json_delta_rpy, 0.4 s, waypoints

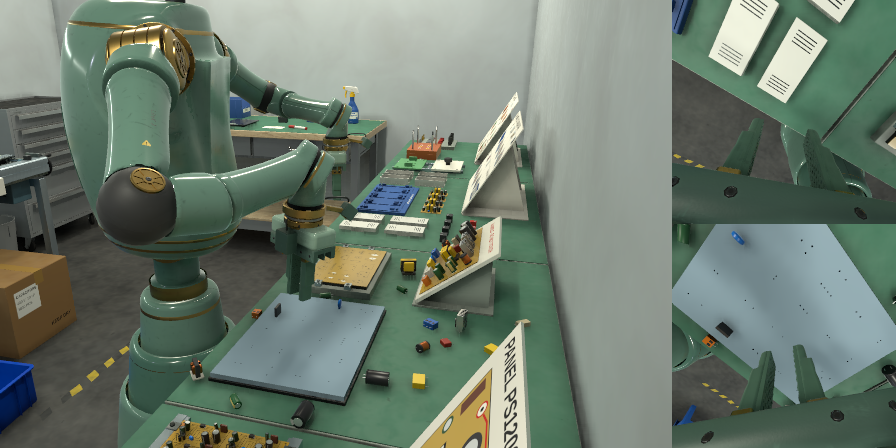R 277 -299 904, -8 1 -100, 64 -76 -6, 21. L 372 289 907, 1 0 -100, 0 -100 0, 44. Base. Camera 297 -1138 1306, 5 95 -32, 100 -5 0

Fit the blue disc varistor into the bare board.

{"right": {"position": {"x": 70.4, "y": 95.9, "z": -38.0}, "rotation": {"roll": -0.4, "pitch": -4.7, "yaw": 29.8}}, "left": {"position": {"x": 0.0, "y": 0.1, "z": -0.3}}, "base": {"forward": 0.1, "left": 0.1, "turn_left": 0.0}}
